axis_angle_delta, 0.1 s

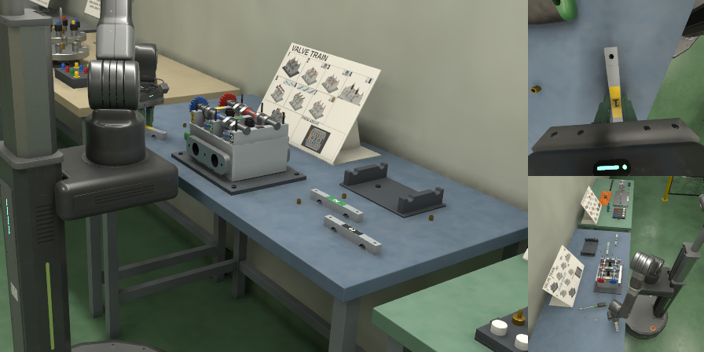R 326 358 20, 0 0 -100, -97 -26 0, 18. Base. Camera -646 -1530 695, 57 74 -36, 81 -59 5

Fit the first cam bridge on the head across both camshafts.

position: 0.0 0.0 0.4; gripper: 0.0
base: 0.0 0.0 0.0
